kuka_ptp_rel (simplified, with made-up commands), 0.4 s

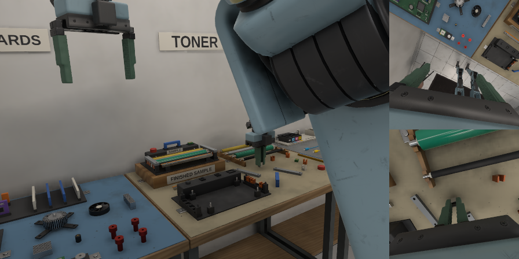R joints 96 58 -99 91 -98 69 51, 494 -378 25, 0 0 -100, -27 -96 0, 11. L joints -4 139 36 107 133 -80 38, 426 284 387, 0 0 -100, 0 -100 0, 110. Torso joints 459. Base. Camera -39 533 384, 68 -70 -21, -73 -69 -5

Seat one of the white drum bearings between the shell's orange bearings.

R: PTP_REL {A1 3.41, A2 0.25, A3 -0.53, A4 11.99, A5 -1.51, A6 4.00, A7 11.52}
R: GRIP(0.3)
L: PTP_REL {A1 -0.29, A2 0.02, A3 -0.07, A4 -0.03, A5 -0.07, A6 0.16, A7 -0.04}
SET_torso({t1 0.9})
